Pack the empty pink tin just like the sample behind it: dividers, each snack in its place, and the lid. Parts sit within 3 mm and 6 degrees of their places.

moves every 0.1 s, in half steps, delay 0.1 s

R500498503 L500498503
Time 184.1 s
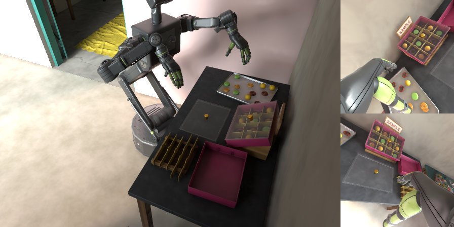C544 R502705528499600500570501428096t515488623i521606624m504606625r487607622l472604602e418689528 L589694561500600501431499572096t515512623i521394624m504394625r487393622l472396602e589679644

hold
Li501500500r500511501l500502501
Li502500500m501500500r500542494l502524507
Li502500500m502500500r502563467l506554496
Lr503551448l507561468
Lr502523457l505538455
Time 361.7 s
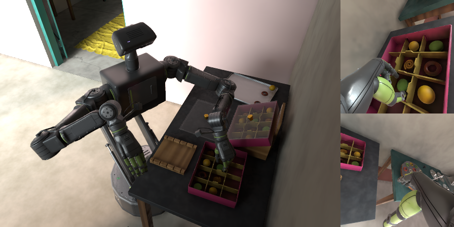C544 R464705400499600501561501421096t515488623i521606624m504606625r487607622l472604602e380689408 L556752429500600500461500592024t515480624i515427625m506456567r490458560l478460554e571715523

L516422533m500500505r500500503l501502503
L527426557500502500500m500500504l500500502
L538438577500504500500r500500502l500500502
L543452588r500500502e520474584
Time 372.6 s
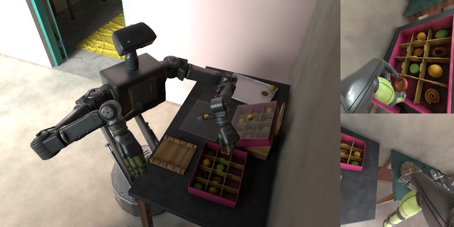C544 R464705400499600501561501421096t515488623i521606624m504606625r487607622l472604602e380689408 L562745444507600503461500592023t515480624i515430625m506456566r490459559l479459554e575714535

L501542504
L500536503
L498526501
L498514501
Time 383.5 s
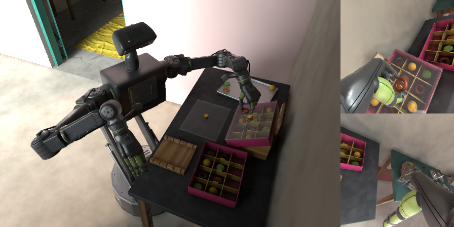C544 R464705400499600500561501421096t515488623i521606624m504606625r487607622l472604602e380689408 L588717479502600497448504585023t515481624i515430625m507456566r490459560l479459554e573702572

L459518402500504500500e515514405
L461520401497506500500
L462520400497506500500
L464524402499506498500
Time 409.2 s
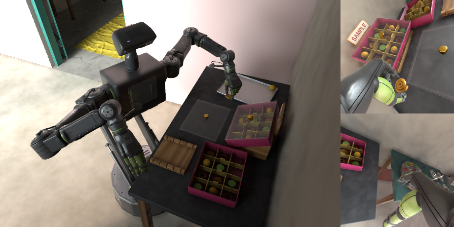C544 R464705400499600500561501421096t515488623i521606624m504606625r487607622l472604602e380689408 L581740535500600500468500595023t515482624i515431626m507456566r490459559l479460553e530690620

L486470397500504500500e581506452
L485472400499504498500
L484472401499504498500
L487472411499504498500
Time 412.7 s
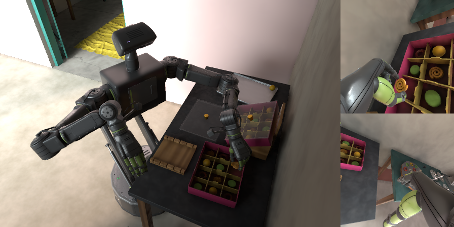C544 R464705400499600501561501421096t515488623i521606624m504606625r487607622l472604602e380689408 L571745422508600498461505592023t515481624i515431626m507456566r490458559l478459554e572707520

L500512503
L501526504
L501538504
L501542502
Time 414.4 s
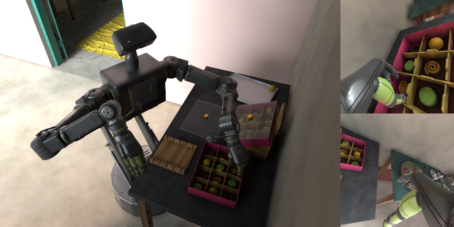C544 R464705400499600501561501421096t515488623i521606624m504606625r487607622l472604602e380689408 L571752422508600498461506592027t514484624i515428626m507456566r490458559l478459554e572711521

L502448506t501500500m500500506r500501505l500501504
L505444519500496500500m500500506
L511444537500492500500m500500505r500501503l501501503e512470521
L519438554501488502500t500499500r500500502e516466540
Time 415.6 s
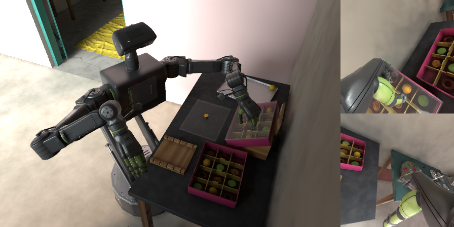C544 R464705400499600501561501421096t515488623i521606624m504606625r487607622l472604602e380689408 L587716462507600500436504577030t515484624i515422626m507457574r490459566l478461559e577696552

L546484598501482502500e490492584
L548494597501482502500e484490584
L550498596500482503500
L548500597500482503500
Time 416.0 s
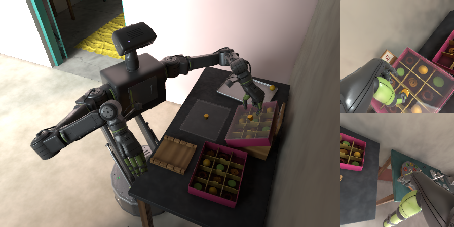C544 R464705400499600501561501421096t515488623i521606624m504606625r487607622l472604602e380689408 L597715484505600501426503567030t515484624i515422626m507457574r490459566l478461559e574695571

L548498597500482503500
L548500597501482504500
L548502594501482504500
L554508592498482501500
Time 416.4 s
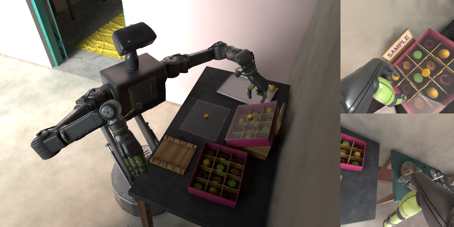C544 R464705400499600500561501421096t515488623i521606624m504606625r487607622l472604602e380689408 L608715505502600501417501556030t515484624i515422626m507457574r490459566l478461559e567695587

L556518588498482501500
L558526587501480502500
L558528584500480500500
L558530581500482500500
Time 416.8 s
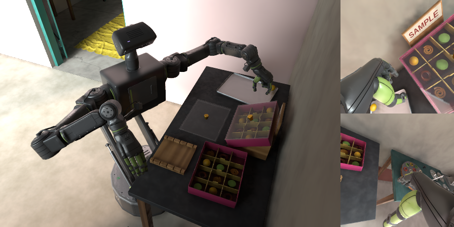C544 R464705400499600500561501421096t515488623i521606624m504606625r487607622l472604602e380689408 L621720525501600500410501543030t515484624i515422626m507457574r490459566l478461559e560694597

L558532581500482500500
L558534581500482500500
L558536581500482500500
L557536580500482500500
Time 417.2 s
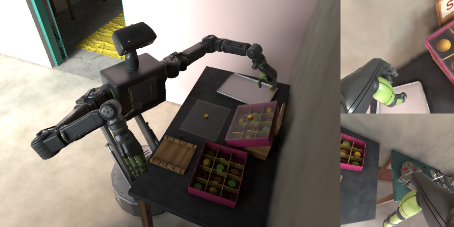C544 R464705400499600500561501421096t515488623i521606624m504606625r487607622l472604602e380689408 L632727541500600500405500532030t515484624i515422626m507457574r490459566l478461559e557693601

L558536577500482500500e498506504
L559538578500480500500
L559538576500482497500
L558542577502482499500
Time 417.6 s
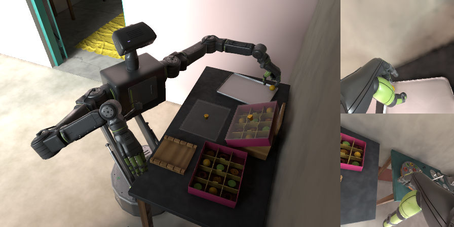C544 R464705400499600500561501421096t515488623i521606624m504606625r487607622l472604602e380689408 L647737561500600500401500517030t515484624i515422626m507457574r490459566l478461559e557694601

L554540572502482499500
L547536560500486497500
L536532546499490498500
L520528525500494500500
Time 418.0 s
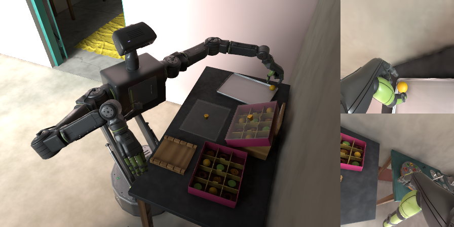C544 R464705400499600500561501421096t515488623i521606624m504606625r487607622l472604602e380689408 L657745574500600500400500507030t515484624i515422626m507457574r490459566l478461559e560695598

L506522508502496499500
L498512501
L497500500
hold
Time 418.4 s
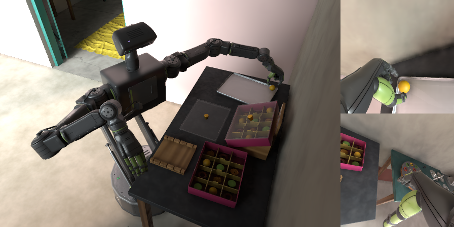C544 R464705400499600500561501421096t515488623i521606624m504606625r487607622l472604602e380689408 L659750577500600500400500504030t515484624i515422626m507457574r490459566l478461559e561696596

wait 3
L496496495
L498496494
hold
hold
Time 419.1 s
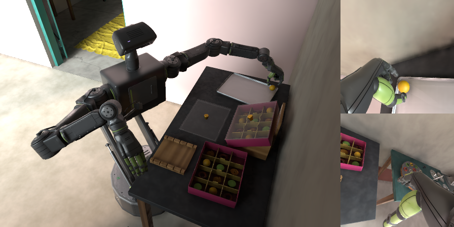C544 R464705400499600500561501421096t515488623i521606624m504606625r487607622l472604602e380689408 L659750576500600500400500504030t515484624i515422626m507457574r490459566l478461559e561696596

hold
L497504505
L495514509
L496522508
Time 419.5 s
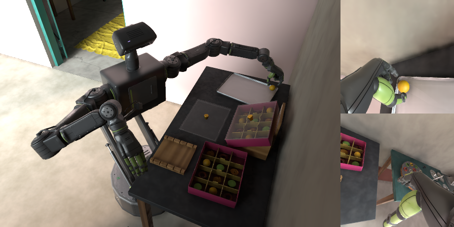C544 R464705400499600500561501421096t515488623i521606624m504606625r487607622l472604602e380689408 L658751577500600500400500504030t515484624i515422626m507457574r490459566l478461559e561696596

L498524501t500496500i500505500
L499518498i501505499r500500499
L499512498i500504500r500501500
Lt500497499i500504499
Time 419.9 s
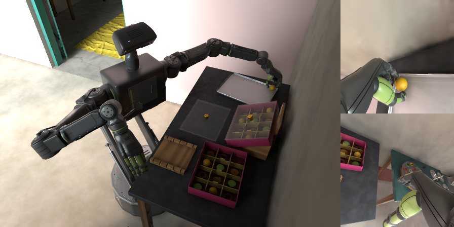C544 R464705400499600500561501421096t515488623i521606624m504606625r487607622l472604602e380689408 L658756577500600500400500504024t515481624i515427625m507457574r490459565l478461559e561696596

L497498500t500501500i500499500r500500501
Lt500496500i500504500m500500499r500500499
Lm499500501r500499500
Li500504500
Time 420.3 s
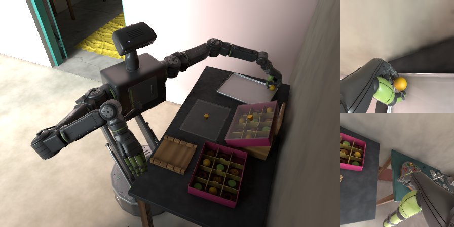C544 R464705400499600500561501421096t515488623i521606624m504606625r487607622l472604602e380689408 L658756577500600500400500504021t515478624i515429625m507457573r490460565l478461559e561696595

Lt500496500i500505500m500500501r500500501
Lt500498500i500504500
Lt500495499i500506499m500500497r500500497l501500498
Li501505498
Lt500493499i501507498m500500497l501500497
Lm500500497r500500497
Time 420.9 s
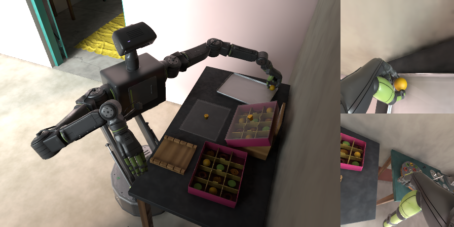C544 R464705400499600500561501421096t515488623i521606624m504606625r487607622l472604602e380689408 L658756577500600500400500504017t515476624i515432625m506457572r490460563l479461557e561696595

Lm500500497l500500498
Lm500500497r500500497l500499498
L499494498
L499482498m500499498r500499498l500499499
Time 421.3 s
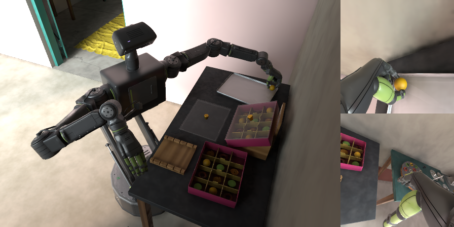C544 R464705400499600500561501421096t515488623i521606624m504606625r487607622l472604602e380689408 L658756577500600500400500504017t515476624i515432625m506457568r490460561l479460555e561696595

L496468495
L485460484500504500500
L473458468500510500500
L461454450500514500500
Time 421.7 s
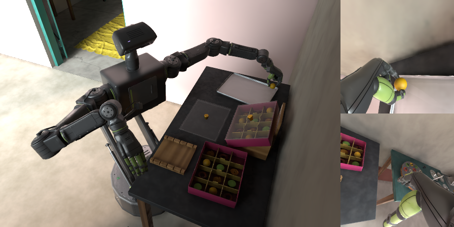C544 R464705400499600500561501421096t515488623i521606624m504606625r487607622l472604602e380689408 L656750575500600500400500507017t515476624i515432625m506456566r490459559l478459554e559695598

L450450433500516500500
L442448426500518500500
L440448423500520500500e490504516
L440450420500520500500e495508507
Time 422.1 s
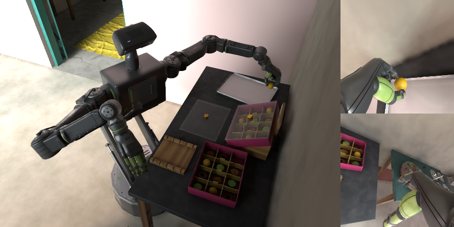C544 R464705400499600500561501421096t515488623i521606624m504606625r487607622l472604602e380689408 L646739560500600501402500519017t515476624i515432625m506456566r490459559l478459554e555694602

L443450420500520500500
L441452422501520502500
L440454420501520502500
L439454418500520500500
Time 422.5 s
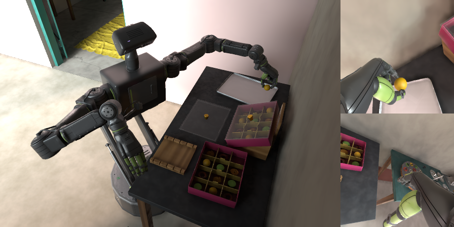C544 R464705400499600500561501421096t515488623i521606624m504606625r487607622l472604602e380689408 L635730545501600501405501532017t515476624i515432625m506456566r490459559l478459554e555694602

L439454416500520500500
L439456416502520499500
L442460416502520499500
L441462414502520499500
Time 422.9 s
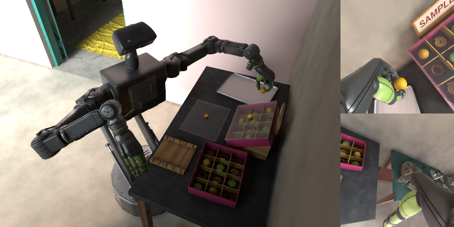C544 R464705400499600500561501421096t515488623i521606624m504606625r487607622l472604602e380689408 L620720524502600502412501548017t515476624i515432625m506456566r490459559l478459554e561694596

L441468412502522499500
L444476409502522496500
L446484408502520496500
L446490405502520496500t501493499r500499500l500500499
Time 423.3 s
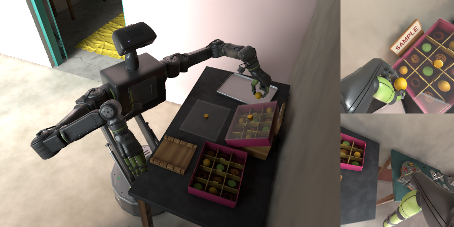C544 R464705400499600500561501421096t515488623i521606624m504606625r487607622l472604602e380689408 L608714504505600503421502561017t515476624i515432625m506456566r490459559l478459554e569695584

L445494403503520495500
L446494405502518493500
Re500502500 L445494406501520494500e522494422
L446498408502520496500
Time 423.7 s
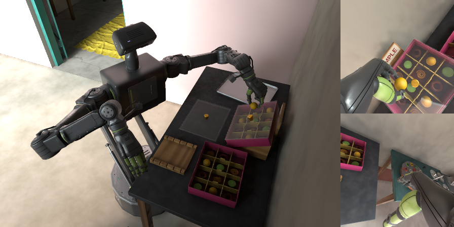C544 R464705400499600500561501421096t515488623i521606624m504606625r487607622l472604602e380689408 L599713485509600504430503571017t515475625i515432625m506456566r490458559l478459553e574696570

L450502407502520496500
L452510406500522497500
L455518406499524496500
L457528409499522496500
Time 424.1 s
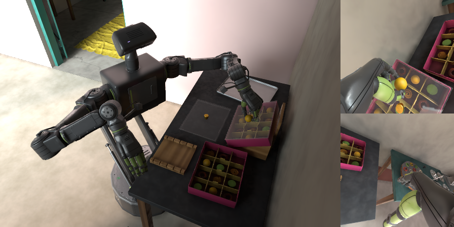C544 R464705400499600500561501421096t515488623i521606624m504606625r487607622l472604602e380689408 L588714464512599504442504582017t515475625i515432625m506456566r490458559l478459553e577695552

L461540414499520498500
L466558425499518498500e494518444
L475572438499516498500
L482578461497510500500
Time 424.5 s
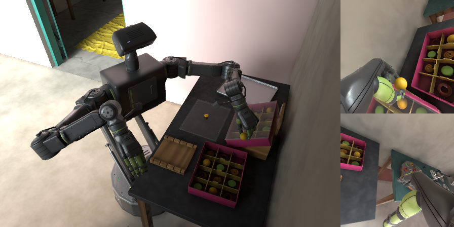C544 R464705400499600500561501421096t515488623i521606624m504606625r487607622l472604602e380689408 L579726442515599502457505590017t515475625i515432625m506456566r490458559l478459553e576700534

L491576482498506501500
L496556495
L500536500
L500516503
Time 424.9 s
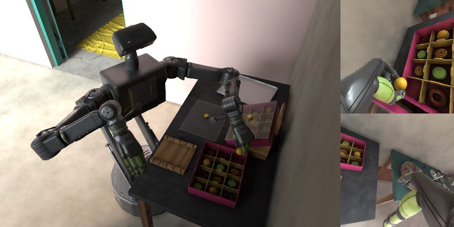C544 R464705400499600500561501421096t515488623i521606624m504606625r487607622l472604602e380689408 L577741438514599501461505592017t515475625i515432625m506456566r490458559l478459553e576707534

L500504503
hold
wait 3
L501496504
hold
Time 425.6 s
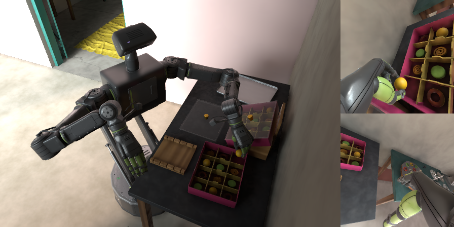C544 R464705400499600501561501421096t515488623i521606624m504606625r487607622l472604602e380689408 L577742438514599501461505592017t515475625i515432625m506456566r490458559l478459553e576707534

hold
L500498503
hold
L500500503
L497510502
L494522502
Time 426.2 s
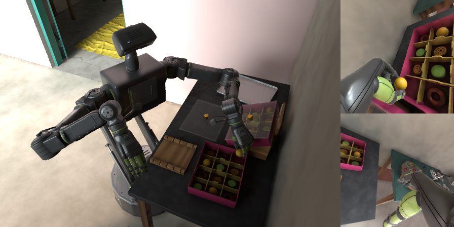C544 R464705400499600501561501421096t515488623i521606624m504606625r487607622l472604602e380689408 L578742438514599501461505592017t515475625i515432625m506456566r490458559l478459553e576707534

L495532504
L497538502
L498540501
L501538502
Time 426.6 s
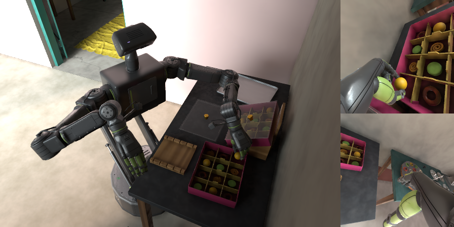C544 R464705400499600500561501421096t515488623i521606624m504606625r487607622l472604602e380689408 L577749438514599501461505592017t515475625i515432625m506456566r490458559l478459553e575710535

L500530503
L500518503e500500503
L498508501
hold
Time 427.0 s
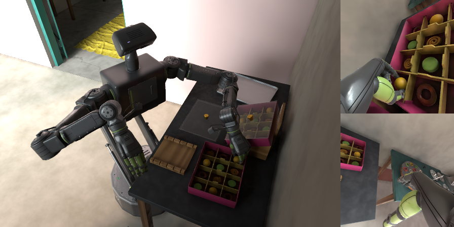C544 R464705400499600500561501421096t515488623i521606624m504606625r487607622l472604602e380689408 L577756438514599501461505592017t515475625i515432625m506456566r490458559l478459553e575713536

hold
hold
Lt500497500i500503500
L500498503t500501500i500500501
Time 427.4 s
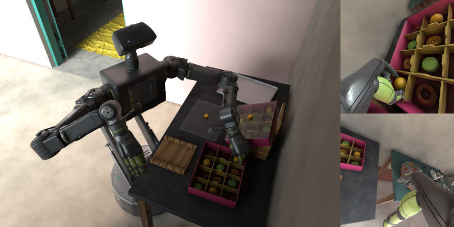C544 R464705400499600500561501421096t515488623i521606624m504606625r487607622l472604602e380689408 L577757438514599501461505592017t515475625i515432625m506456566r490458559l478459553e575712536

Lt500502500i500498500
L498496501t500503500i500498500
L498494501i500498499
L498490501
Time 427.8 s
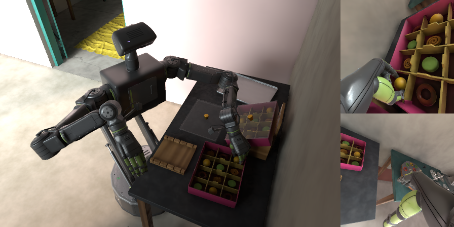C544 R464705400499600501561501421096t515488623i521606624m504606625r487607622l472604602e380689408 L577756438514599501461505592020t514477625i515429626m506456566r490458559l478459553e575712535

L500484503i500500499
L501482502m500500502r500500502l500500502
L501480502i500500501m500501505r500501504
L498478501t501500500i500499501m500500505r500501504
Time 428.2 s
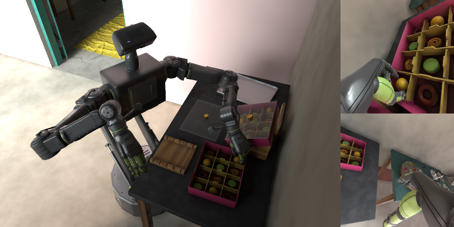C544 R464705400499600500561501421096t515488623i521606624m504606625r487607622l472604602e380689408 L577754438514599501461505592021t514478625i515429625m506456567r490458560l478459554e575711535

L498476501m500500502r500502503l500500502
L498474501t500505500i500495500m500500502r500501503
L498476501t500517500i500483500m500500502
L498480501t500528500i500473500l500500502
